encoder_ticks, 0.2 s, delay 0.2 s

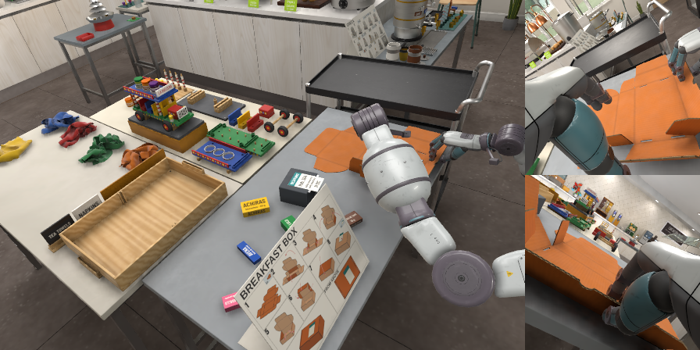R joints 34 14 -9 119 6 -58 11, 740 -170 46, 47 6 -88, 88 10 47, 0, tips 22 48 153, 30 66 154, 6 67 155. L joints 85 32 -39 84 80 -74 -29, 848 104 210, 6 -16 -98, -44 88 -17, 119, tips 21 14 152, 30 -130 154, 6 -130 155. Torso joints 439. Base. Camera 383 1022 959, 58 -50 -64, -72 -69 -11
2431,2208,1943,3402,2113,1391,2176,0,22,48,153,30,66,154,6,67,155,3013,2408,1600,3003,2961,1202,1718,119,21,14,152,30,-130,154,6,-130,155,439,0,0,2048

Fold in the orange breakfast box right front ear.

2431,2178,1912,3411,2037,1373,2217,0,24,65,147,30,57,150,6,59,151,3013,2409,1601,3003,2963,1201,1718,118,21,13,152,29,-130,153,5,-130,155,438,0,0,2048
